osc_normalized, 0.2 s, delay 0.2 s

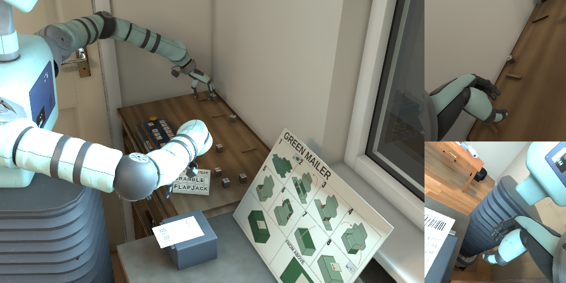R 361 -54 113, -3 -2 -100, -100 6 3, 30, tips 12 18 104, 21 61 106, 5 61 105. L 484 591 66, -1 -1 -100, -100 5 1, 30, tips 13 -18 104, 20 -61 105, 5 -60 105. Base. Camera 486 -1051 933, 2 84 -55, 100 -2 0

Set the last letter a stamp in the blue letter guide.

[0.000, 0.000, 0.000, 0.000, 0.000, 0.000, 0.24, 0.000, 0.000, 0.000, 0.000, 0.000, 0.000, 0.000, 0.000, 0.000, 0.098, 0.160, -0.022, -0.001, -0.009, 0.410, 0.26, 0.000, 0.000, 0.000, 0.000, 0.000, 0.000, 0.000, 0.000, 0.000, 0.000, 0.000, 0.000]
